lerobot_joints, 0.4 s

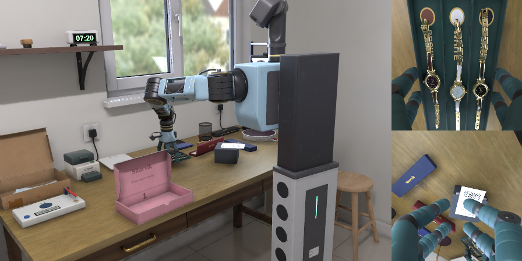R joints 61 58 -54 126 -101 96 91, 422 -180 239, 17 13 -98, -86 50 -8, 17, tips 19 -16 131, 19 16 131, -19 17 131, -19 -16 131. L joints 87 33 -116 71 -83 62 39, 550 225 46, 0 0 -100, 100 4 0, 96, tips 19 56 132, 19 -57 132, -19 -56 132, -19 56 132. Torso joints 693. Base. Camera -930 896 584, 85 -47 -25, -50 -87 -3
{"right_j1.pos": 61.2, "right_j2.pos": 57.7, "right_j3.pos": -53.9, "right_j4.pos": 126.4, "right_j5.pos": -101.3, "right_j6.pos": 96.1, "right_j7.pos": 91.3, "right_grip.pos": 15, "right_thumb_x.pos": 18.6, "right_thumb_y.pos": -16.3, "right_thumb_z.pos": 131.3, "right_index_x.pos": 18.6, "right_index_y.pos": 16.5, "right_index_z.pos": 131.1, "right_middle_x.pos": -18.6, "right_middle_y.pos": 16.6, "right_middle_z.pos": 131.0, "right_ring_x.pos": -18.6, "right_ring_y.pos": -15.8, "right_ring_z.pos": 130.9, "left_j1.pos": 86.8, "left_j2.pos": 33.1, "left_j3.pos": -116.5, "left_j4.pos": 71.0, "left_j5.pos": -83.3, "left_j6.pos": 62.4, "left_j7.pos": 39.1, "left_grip.pos": 86, "left_thumb_x.pos": 18.5, "left_thumb_y.pos": 56.0, "left_thumb_z.pos": 131.9, "left_index_x.pos": 18.6, "left_index_y.pos": -56.6, "left_index_z.pos": 132.4, "left_middle_x.pos": -18.6, "left_middle_y.pos": -56.4, "left_middle_z.pos": 132.3, "left_ring_x.pos": -18.6, "left_ring_y.pos": 55.9, "left_ring_z.pos": 132.0, "t1.pos": 692.6, "forward.pos": 0.0, "left.pos": 0.0, "turn_left.pos": 0.0}

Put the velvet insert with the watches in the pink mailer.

{"right_j1.pos": 61.2, "right_j2.pos": 57.7, "right_j3.pos": -53.9, "right_j4.pos": 126.5, "right_j5.pos": -101.3, "right_j6.pos": 96.1, "right_j7.pos": 91.3, "right_grip.pos": 15, "right_thumb_x.pos": 18.6, "right_thumb_y.pos": -17.0, "right_thumb_z.pos": 131.5, "right_index_x.pos": 18.6, "right_index_y.pos": 17.1, "right_index_z.pos": 131.0, "right_middle_x.pos": -18.6, "right_middle_y.pos": 17.3, "right_middle_z.pos": 131.4, "right_ring_x.pos": -18.6, "right_ring_y.pos": -15.7, "right_ring_z.pos": 130.9, "left_j1.pos": 94.6, "left_j2.pos": 37.9, "left_j3.pos": -114.8, "left_j4.pos": 80.4, "left_j5.pos": -82.6, "left_j6.pos": 68.9, "left_j7.pos": 42.4, "left_grip.pos": 83, "left_thumb_x.pos": 18.5, "left_thumb_y.pos": 55.3, "left_thumb_z.pos": 132.5, "left_index_x.pos": 18.6, "left_index_y.pos": -54.9, "left_index_z.pos": 132.4, "left_middle_x.pos": -18.6, "left_middle_y.pos": -53.0, "left_middle_z.pos": 133.1, "left_ring_x.pos": -18.6, "left_ring_y.pos": 52.9, "left_ring_z.pos": 132.9, "t1.pos": 692.7, "forward.pos": 0.0, "left.pos": -0.3, "turn_left.pos": 0.0}
